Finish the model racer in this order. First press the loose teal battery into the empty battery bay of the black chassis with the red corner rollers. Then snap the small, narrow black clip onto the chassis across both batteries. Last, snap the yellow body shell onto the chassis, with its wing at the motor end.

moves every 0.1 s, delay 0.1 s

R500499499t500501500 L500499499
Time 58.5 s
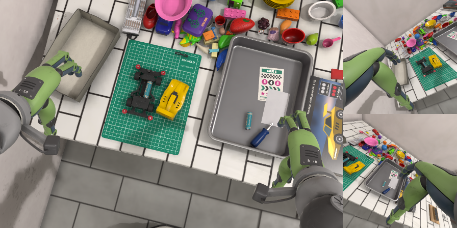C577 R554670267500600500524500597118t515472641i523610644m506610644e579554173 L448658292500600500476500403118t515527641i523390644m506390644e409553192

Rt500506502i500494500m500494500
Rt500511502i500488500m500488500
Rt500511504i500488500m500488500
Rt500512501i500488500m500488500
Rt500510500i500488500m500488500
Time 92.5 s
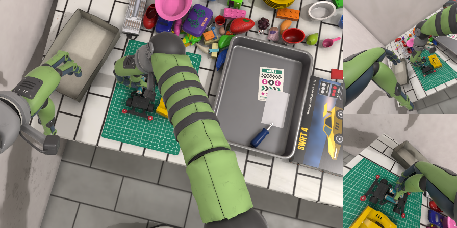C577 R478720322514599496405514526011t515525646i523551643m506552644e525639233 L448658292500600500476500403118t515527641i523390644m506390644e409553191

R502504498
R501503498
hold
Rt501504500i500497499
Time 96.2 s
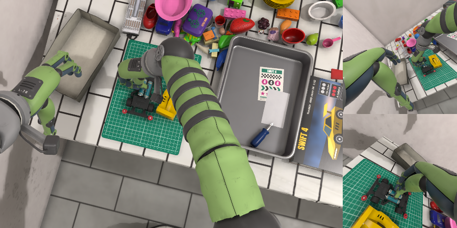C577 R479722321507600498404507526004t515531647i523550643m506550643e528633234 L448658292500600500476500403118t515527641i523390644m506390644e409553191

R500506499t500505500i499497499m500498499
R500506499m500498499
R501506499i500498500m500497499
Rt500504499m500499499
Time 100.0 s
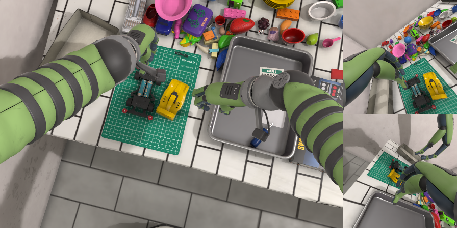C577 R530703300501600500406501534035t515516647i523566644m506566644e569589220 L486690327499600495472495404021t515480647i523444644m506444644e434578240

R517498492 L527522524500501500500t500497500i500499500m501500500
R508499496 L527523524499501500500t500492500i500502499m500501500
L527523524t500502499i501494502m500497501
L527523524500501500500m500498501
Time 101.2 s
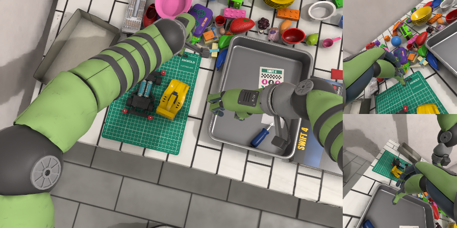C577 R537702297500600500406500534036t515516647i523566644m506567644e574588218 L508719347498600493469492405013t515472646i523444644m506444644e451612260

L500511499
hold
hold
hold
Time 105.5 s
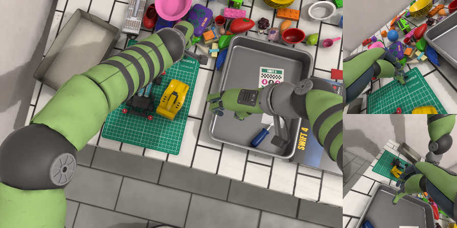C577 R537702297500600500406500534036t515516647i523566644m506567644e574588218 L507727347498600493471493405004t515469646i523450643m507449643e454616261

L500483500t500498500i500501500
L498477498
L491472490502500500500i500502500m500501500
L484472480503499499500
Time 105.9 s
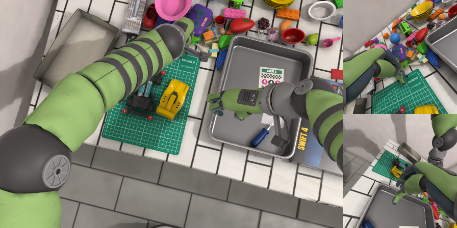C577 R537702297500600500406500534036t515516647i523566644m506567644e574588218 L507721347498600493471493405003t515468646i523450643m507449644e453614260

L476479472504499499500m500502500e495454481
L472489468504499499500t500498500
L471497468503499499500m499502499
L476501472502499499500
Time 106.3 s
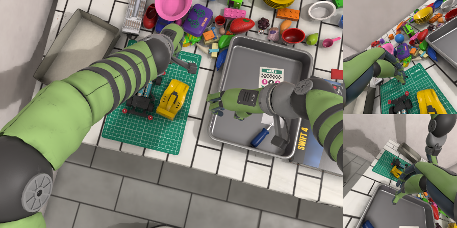C577 R537702297500600500406500534036t515516647i523566644m506567644e574588218 L499715338499600498471498404002t515467646i523451643m507450644e452599254

L481501477
L485500482501499500500m500502499e569491472
L486498484502499500500e563497474
L487497486e551500478
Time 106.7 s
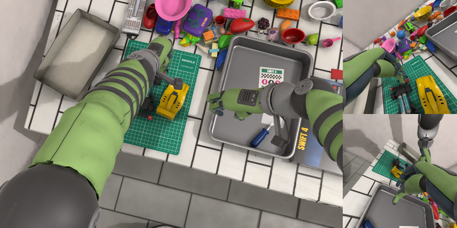C577 R537702297500600500406500534036t515516647i523566644m506567644e574588218 L493716331501600500472500404002t515467646i523451644m506450644e468590245

L486497487503499500500e531501485
L483499483503500500500e527501486
L478500477503499500500e528502484
L475502473503499500500e527503485
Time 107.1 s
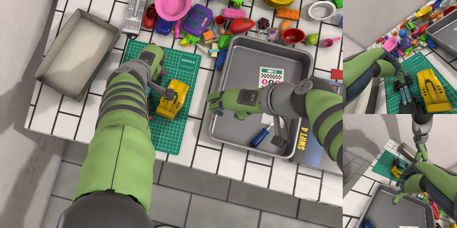C577 R537702297500600500406500534036t515516647i523566644m506567644e574588218 L488715326501600503473503404002t515467646i523451644m506450644e483590238

L477504475503499499500
L483508482503499499500
L490510490502500500500
L496509495
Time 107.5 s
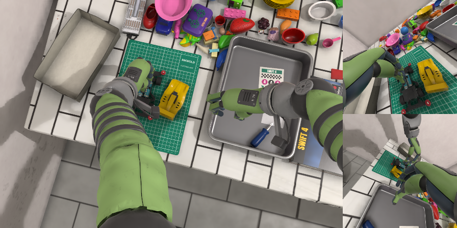C577 R537702297500600500406500534036t515516647i523566644m506567644e574588218 L481717319502600506474507404002t515467646i523451644m506450644e491591234

L498506498
hold
hold
hold
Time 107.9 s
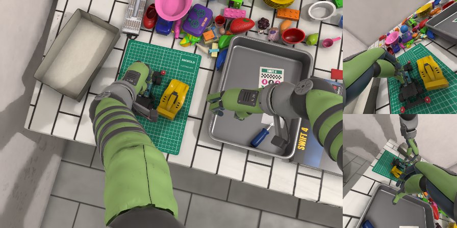C577 R537702297500600500406500534036t515516647i523566644m506567644e574588218 L480719318502600507474507404002t515467646i523451644m506450644e493593234

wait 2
L502501501500499500500
L503503503
L504506504
L503506504500499500500
L503505502
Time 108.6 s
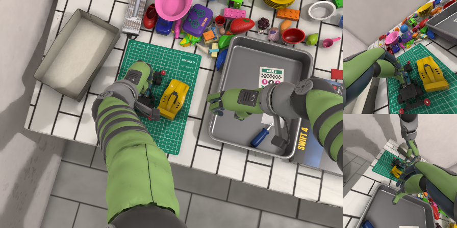C577 R537702297500600500406500534036t515516647i523566644m506567644e574588218 L481720319502600507475507404002t515467646i523451644m506450644e493595235

L501503501
L500503500
L500502500
L500502499t500499500m500501500
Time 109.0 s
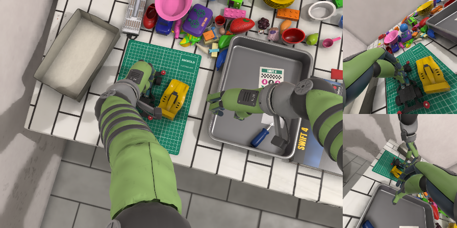C577 R537702297500600500406500534036t515516647i523566644m506567644e574588218 L482722320502600507475507403002t515468646i523451644m506450644e494596235

Lt500501500i500499500m500499500
Li500498500m500498500
Lt500502500i500497500m500497500
Lt500502500
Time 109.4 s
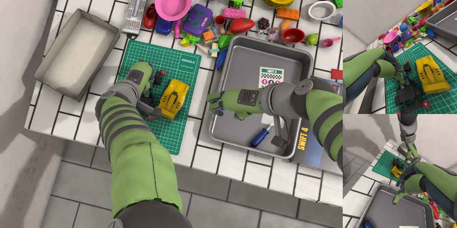C577 R537702297500600500406500534036t515516647i523566644m506567644e574588218 L482723320502600507475507403003t515468646i523451643m506449644e494597235

hold
Lt500502500
L500498500
L500496500
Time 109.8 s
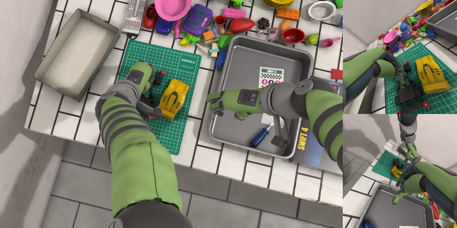C577 R537702297500600500406500534036t515516647i523566644m506567644e574588218 L482723320502600507475507403007t514470646i523448643m506447644e494597236

L500493500t500501501
L500493499t501500500i500498500m500499500
L500493499
hold
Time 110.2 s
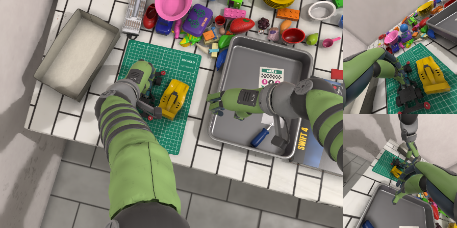C577 R537702297500600500406500534036t515516647i523566644m506567644e574588218 L482721320502600507475507403008t515471647i523448643m506447644e493595235

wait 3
Lt500501500
hold
hold
L499500498494500501500t500498500i500501500m500501500
L499501497489500502500t500494500i499503499m500502499e459484515
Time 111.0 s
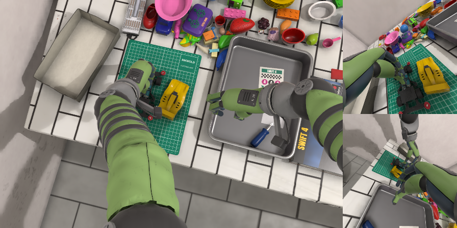C577 R537702297500600500406500534036t515516647i523566644m506567644e574588218 L482721320502600507475507403010t515471646i523446643m506446644e493595235

L498501497486500503500t499500500i500501500m500501500
L498498499489501503500t500497500i500502500m500502500
L499497503493502502500t500501500i500500501e478497510
L499496502494501502500t500498500m500501500e526513496
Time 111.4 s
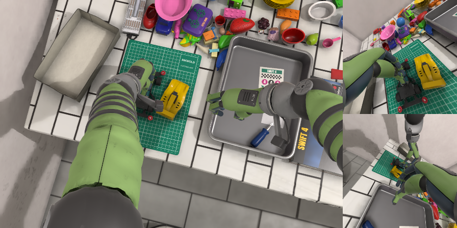C577 R537702297500600500406500534036t515516647i523566644m506567644e574588218 L482722318498600493475493403006t515469646i523448643m506448644e477589240

L500500498494501502500t500500499i500501500m500501500e544519491
L499503496t500498499i500502499
R500499499 L498505498t500501500i500501500
L499506499t500501500
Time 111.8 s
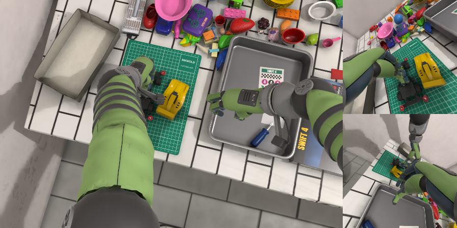C577 R537702297500600500406500534036t515516647i523566644m506567644e574588218 L481721319496599487474486404003t515467646i523449644m506449644e485592239

L500506499
L500507499
L499509498i501497501
L499510498i501496502
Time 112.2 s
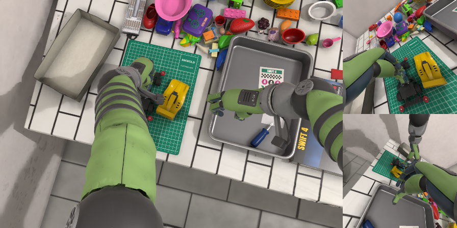C577 R537702297500600500406500534036t515516647i523566644m506567644e574588218 L481723319496599487474486404001t515468646i522453642m506451643e485594240

Li501494503
Li502493504m501496503
Li502492504m501495503
Li502491505
Li502489505m500494504
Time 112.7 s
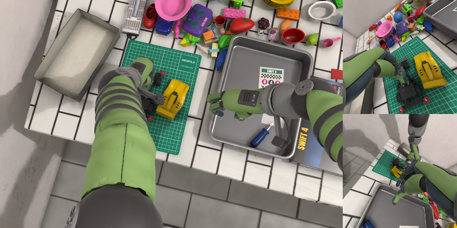C577 R537702297500600500406500534036t515516647i523566644m506567644e574588218 L481723319496599487474487404000t515468646i522454641m506453642e485594240

Li502488506m500493504
hold
Li503487506m501492504
L499506497i503486506m501493504
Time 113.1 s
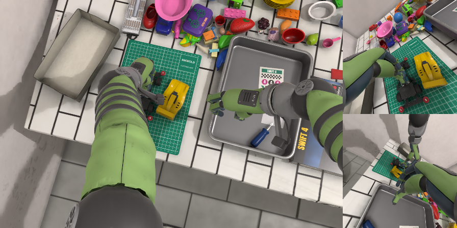C577 R537702297500600500406500534036t515516647i523566644m506567644e574588218 L481723319496599487474487404000t515468646i522453642m506451642e485594240

L499501497m501492504
L499496497i503485506
L499492497m500494503
L500485498t500502500i502488503m499496502
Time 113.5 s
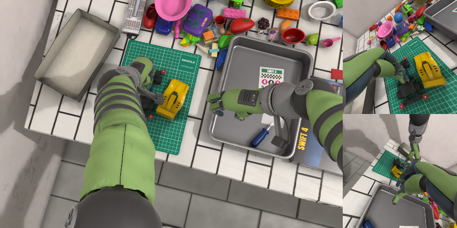C577 R537703297500600500406500534036t515516647i523566644m506567644e574588218 L481722319496599487474486404007t515468646i524446646m507445646e485593239

L501475498m499501499
R496500501500501500500 L495463498501500500500t500505500i499500498m500501497
R489502504 L483454496502500499500i498506496m500502497
R479505508500502500500 L468451493503500499500t500505500m500499498
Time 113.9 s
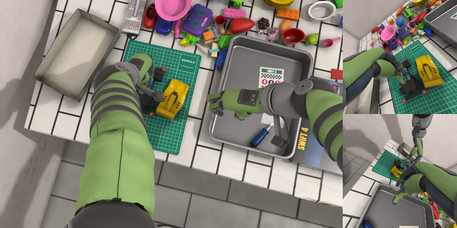C577 R536703297500600500406500535036t515516647i523566644m506567644e574588218 L480713318496599487474486404013t515470646i524438647m506445645e485589236

R468508513500502500500 L453455490505500498500t500506500i499502498m500497500e465463485
R461511516500503500500 L444462488506500499500t500506500i500499499m500496500e457465487
R456511519500503500500 L442468488506500499500t500506500i500497500m500496500
R455512519500504500500 L445473489505500499500t500505500i500497500m500497500
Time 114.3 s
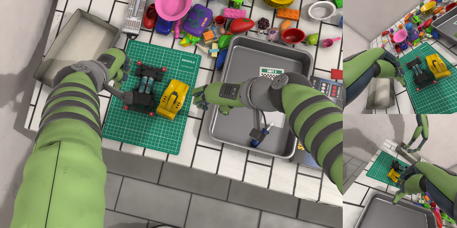C577 R526706302500600500407500537036t515516647i523566644m506567644e568591221 L465698316498600493474493404018t515475646i523442644m506441644e474576230

R454512519501504500500 L452476489504500499500t500505500i500496500m500497500
R455513519501504500500 L459480491504500499500t500504500m500497500
R457513518501503500500e465524513 L468483492503500499500
R462516516501503500500 L477488494502500499500i500499500
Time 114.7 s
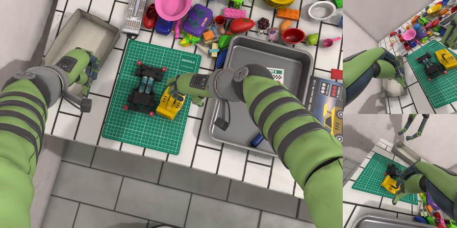C577 R510710309500600500409500541036t515516647i523566644m506567644e557598226 L449691313499600498474498404028t515480647i523438644m506438644e460567226

R471519512 L487493496t500501500m500499500
R482521508
R491519504
R497514501 L500499499
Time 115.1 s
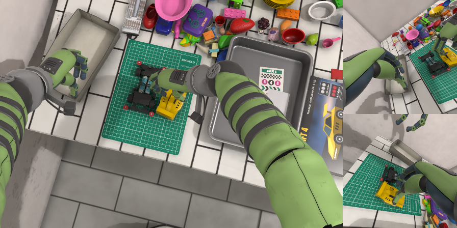C577 R501717313500600500410500543036t515516647i523566644m506567644e548606230 L444688312500600500474500404030t515481647i523437644m506436644e455565225

hold
R500502499
hold
hold
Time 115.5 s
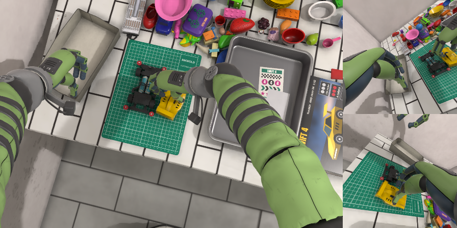C577 R500719313500600500410500543036t515516647i523566644m506567644e548609231 L444688312500600499474499404030t515482647i523437644m506436644e455565225

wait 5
L501499499
hold
hold
R501503499
R501507499500501500500
R501510499
R500510500
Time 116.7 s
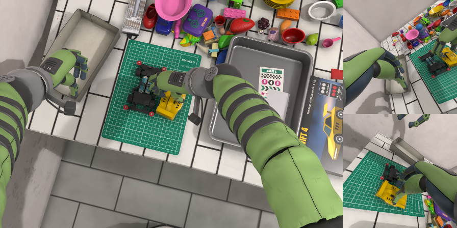C577 R501721313500600500410500544036t515516647i523566644m506567644e548609231 L444688312500600499474499404030t515482647i523437644m506436644e455565225

R500507500
hold
hold
Rt500503500i500497500m500497500
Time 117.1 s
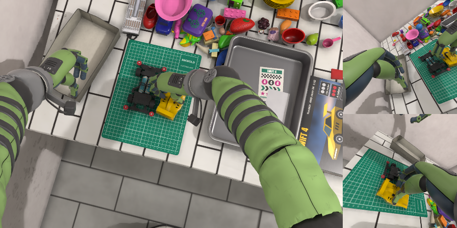C577 R500724313500600500410500544036t515516647i523566644m506567644e548612232 L444688312500600499474499404030t515482647i523437644m506436644e455565225

Rt500509500i500492500m500492500
Rt500512500i500488500m500488500
Rt500502500i500499500m500499500
Rt500503500i500498499m500499499
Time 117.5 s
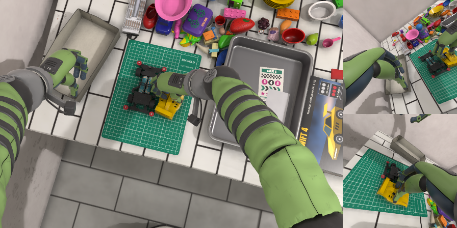C577 R500724313500600500410500544021t515523647i523559644m507560644e548612232 L444688312500600499474499404030t515482647i523437644m506436644e455565225

Rt500504500i500498499m500499499
hold
hold
hold
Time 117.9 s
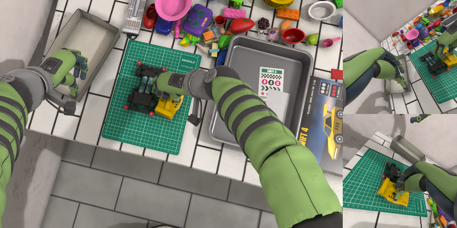C577 R500723313500600500410500544015t515527647i523556643m506557643e548612232 L444688312500600499474499404030t515482647i523437644m506436644e455565225

Rm500499500
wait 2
R503499498i500499500
R506499497
R509499497
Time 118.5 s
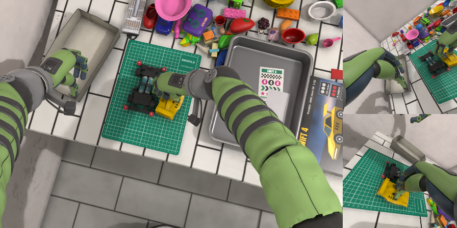C577 R501723313500600500410500544013t515528647i523555643m506556643e548611232 L444688312500600499474499404030t515482647i523437644m506436644e455565225

R508499497
R506499498
Rt500497500i500502500m500501500
R501497499t500495500i500504501m500503501
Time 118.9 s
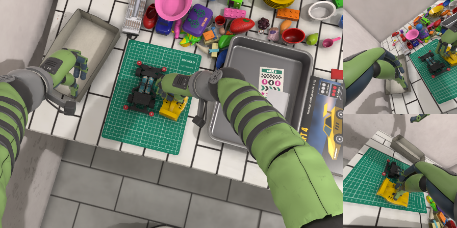C577 R503723313500600500410500544013t515528647i523555643m506556643e550610232 L444688312500600499474499404030t515482647i523437644m506436644e455565225

R500494499
R500490499t500492500i500507500m500506500
R500488499i500505500
Rt500496500
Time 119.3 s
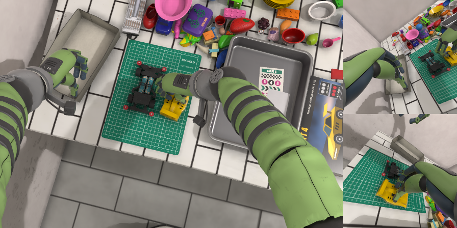C577 R503722313500600500410500544025t515521647i523561644m507561643e550610231 L444688312500600499474499404030t515482647i523437644m506436644e455565225

R500494499
hold
hold
hold
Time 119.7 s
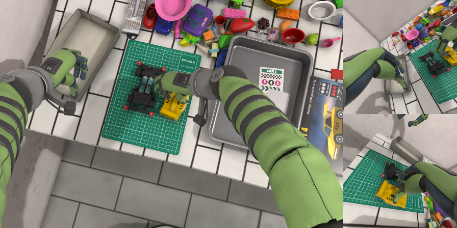C577 R503720313500600500410500544030t514519647i523563644m507563643e550608231 L444688312500600499474499404030t515482647i523437644m506436644e455565225

R497494490501500503500t500497500i500503500m500503501
R494489481502500505500
R491490473503499507500t500492499i500508500m500508500
R490496471504498507500t500497500i500502500m500502500e529489495
R492504477503498506500t501493500i500506500m500506500 L501499500
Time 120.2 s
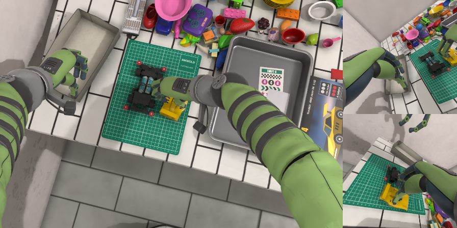C577 R501718308496600502410495544037t514515646i523567644m507567644e555604229 L444688312500600499474499404030t515482647i523437644m506436644e455565225

R495508486t500489499i500509500m500509500
R499507494i500510500m500510500
Rt500493499 L500499499
hold
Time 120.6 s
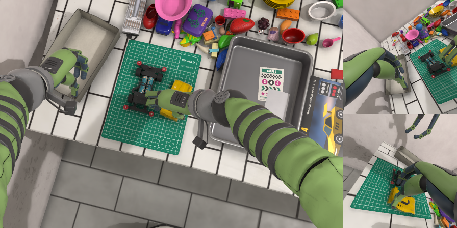C577 R499720302491599505410490542057t515505646i523577644m507577644e562604229 L445688312500600499474499404030t515482647i523437644m506436644e455565225

hold
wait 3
R500502499
R500505499
R500508499
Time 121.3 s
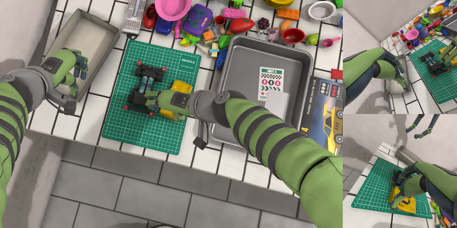C577 R499720302491599505410490542062t515502645i523579644m507579644e562604229 L445688312500600499474499404030t515482647i523437644m506436644e455565225

R500509499
R500509499
R500508499
hold
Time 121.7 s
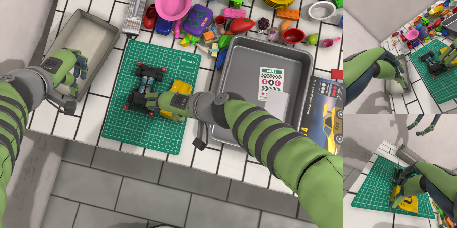C577 R499723302491599505410490542062t515502645i523579644m507579644e562607230 L445688312500600499474499404030t515482647i523437644m506436644e455565225

hold
hold
R501499499500501500500t500502500i500497500m499497500
Rt500508501i500491500m499491500
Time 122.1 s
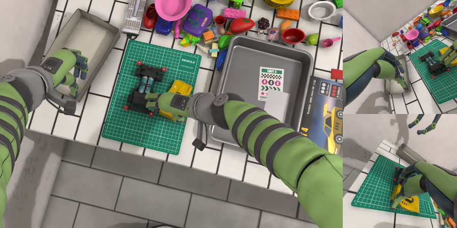C577 R499725302491599505410490542062t515502645i523579644m507579644e563608231 L445688312500600499474499404030t515482647i523437644m506436644e455565225

Rt500512501i500488500m500488500
Rt500501500i500499500m500500499
Rt500504501i499499499m500500499
Rt500507501i498496498m500499498
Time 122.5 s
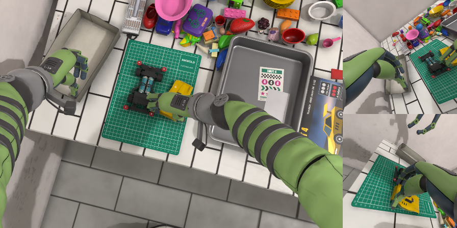C577 R499725302491599505410490543056t515505646i524576645m506576644e563608231 L445688312500600499474499404030t515482647i523437644m506436644e455565225

Rt501510502i499493498m500496499
Rt501509502
Rt501509502i499493499m500495499
hold
hold
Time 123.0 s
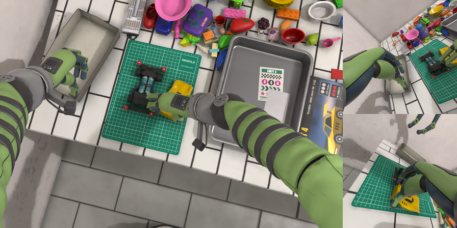C577 R499725302491599505410490543055t515506646i523576644m506576644e563608231 L445688312500600499474499404030t515482647i523437644m506436644e455565225

R500496500
R500491499
R500482499
R498474500500499500500
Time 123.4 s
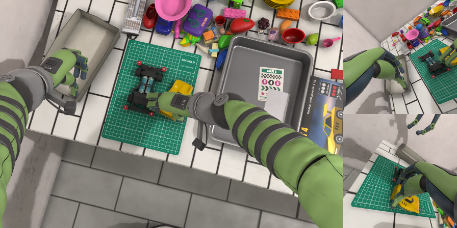C577 R499723302491599505410490543055t515506646i523575644m506575644e563607230 L445688312500600499474499404030t515482647i523437644m506436644e455565225

R489472504500496500500
R477476509500493500500
R467485513500490500500
R461492515500489500500
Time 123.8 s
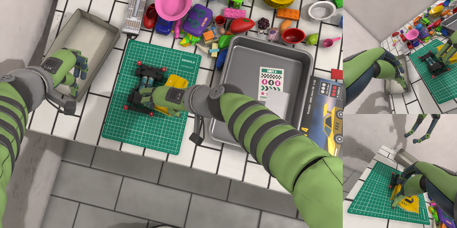C577 R494715304490599504408490538055t515506646i523575644m506575644e559603229 L445688312500600499474499404030t515482647i523437644m506436644e455565225

R462498514500489500500
R466500513501490500500t499509501m500496499
R476504509501493500500e475522506
R485506506501495500500
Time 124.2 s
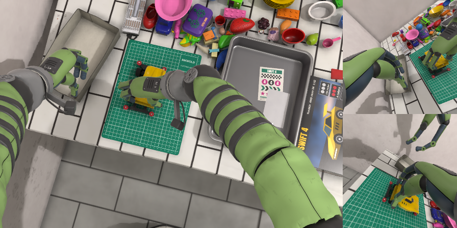C577 R482714309490599503404490527055t515506646i523575644m506575644e547609231 L445688312500600499474499404030t515482647i523437644m506436644e455565225

R493506502
hold
hold
hold
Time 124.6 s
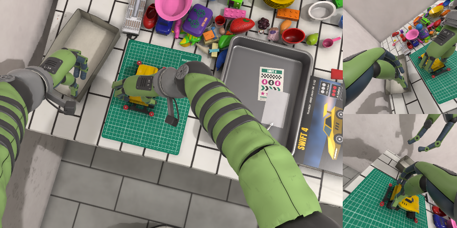C577 R479716310490599503403490523055t514506646i523575644m506575644e543613232 L444688312500600499474499404030t515482647i523437644m506436644e455565225

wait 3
R501501499500501500500
R500504499
R500506499500502500500t502509501i500493499
R500507499
R501507499
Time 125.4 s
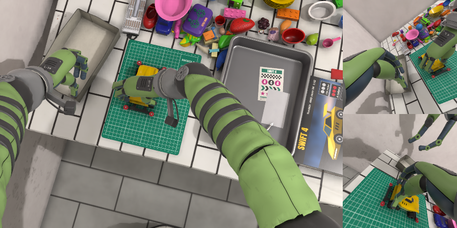C577 R479718310490599503404490525055t514506646i523575644m506575644e543614232 L444688312500600499474499404030t515482647i523437644m506436644e455565225

R501506499
R500505499
R500504499t500506501i499495499m500497499
Rt500502501i500498500m500499500
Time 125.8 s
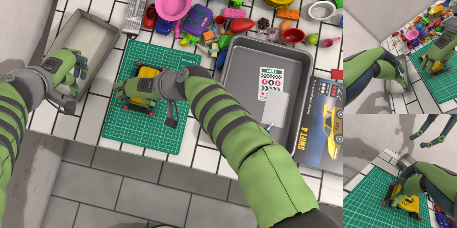C577 R479720310490599503404490525055t515506646i524575644m506575644e543616233 L445688312500600499474499404030t515482647i523437644m506436644e455565225

Rt500499500i500501500m500501500
Rt500499500i500501500
Rt500498500i500502500m500502500
Rm500502500
